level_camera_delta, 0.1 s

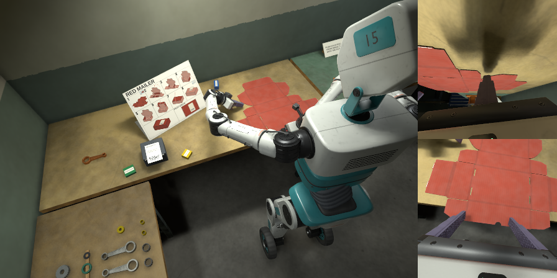R 352 1047 804, -14 90 42, 95 0 31, 128. L 118 1064 1044, 68 64 35, -53 11 84, 0. Base. Camera 1895, -6 80 60, 100 7 0

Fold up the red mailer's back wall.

R503507502 L501501500 B500500500
